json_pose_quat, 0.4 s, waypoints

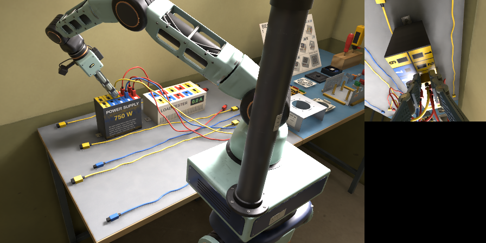R 599 146 167, 0 -50 -87, 100 0 0, 20. Base. Camera -370 523 717, 67 -49 -55, -56 -82 4
{"arm": {"position": [0.599, 0.146, 0.167], "rotation": [0.183, 0.684, 0.683, -0.181], "gripper": 0.020}, "base": [0.000, 0.000, 0.000]}

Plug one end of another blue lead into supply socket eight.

{"arm": {"position": [0.598, 0.157, 0.176], "rotation": [0.187, 0.683, 0.682, -0.182], "gripper": 0.035}}
